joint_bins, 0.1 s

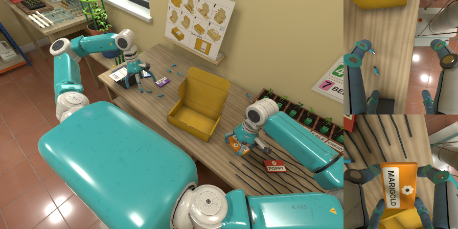R joints 92 80 -71 127 105 -88 -42, 377 -273 128, 1 0 -100, -31 95 0, 75, tips 0 -48 123, 40 0 123, 0 41 123, -46 0 123. L joints 73 79 -43 122 -68 90 -72, 381 253 165, 0 -26 -96, -71 -68 19, 122, tips 0 68 123, 67 0 123, 0 -67 123, -67 0 123. Torso joints 312. Base. Camera -51 -229 733, 51 34 -79, 59 -81 3

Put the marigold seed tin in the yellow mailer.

132 107 129 125 126 126 131 123 128 128 128 128 128 128 128 128 128 128 128 128 128 128 128 128 128 128 128 247 128 128 128 128 128 128 128 128 128 128 128 128 128 128 128 128
